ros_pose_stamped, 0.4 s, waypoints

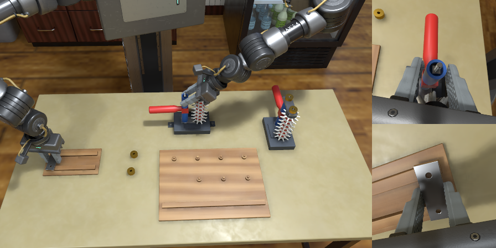R 394 -434 783, 0 0 -100, -35 -93 0, 27. L 367 34 907, -27 -66 -71, -92 38 0, 32. Base. Camera 1020 -176 1672, -57 19 -80, 29 96 2
right_pose: {position: {x: 0.3945, y: -0.4338, z: 0.7829}, orientation: {x: 0.984, y: -0.180, z: 0.001, w: 0.002}}
right_gripper: {position: 0.0267}
left_pose: {position: {x: 0.3669, y: 0.0340, z: 0.9075}, orientation: {x: 0.513, y: -0.768, z: 0.214, w: 0.319}}
left_gripper: {position: 0.0324}
base: {forward: 0.0000, left: 0.0000, turn_left: 0.000}

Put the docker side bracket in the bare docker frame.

right_pose: {position: {x: 0.3945, y: -0.4320, z: 0.7997}, orientation: {x: 0.983, y: -0.185, z: 0.001, w: 0.002}}
right_gripper: {position: 0.0014}
left_pose: {position: {x: 0.3669, y: 0.0340, z: 0.9263}, orientation: {x: 0.514, y: -0.768, z: 0.214, w: 0.317}}
left_gripper: {position: 0.0325}
base: {forward: 0.0001, left: 0.0000, turn_left: 0.000}
